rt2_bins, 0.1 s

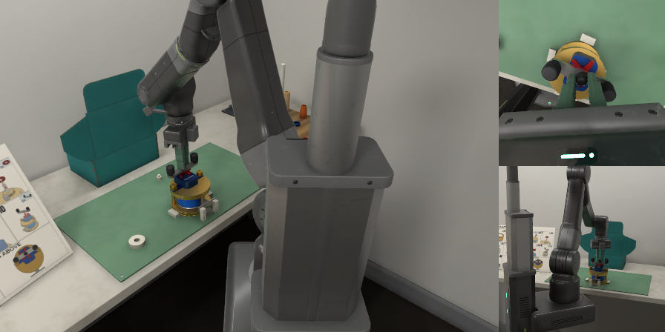R 388 264 130, 0 0 -100, 97 -24 0, 16. Base. Camera -548 95 703, 85 -1 -53, 0 -100 2

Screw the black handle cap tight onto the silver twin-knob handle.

0 128 128 128 128 127 116 238 128 128 128
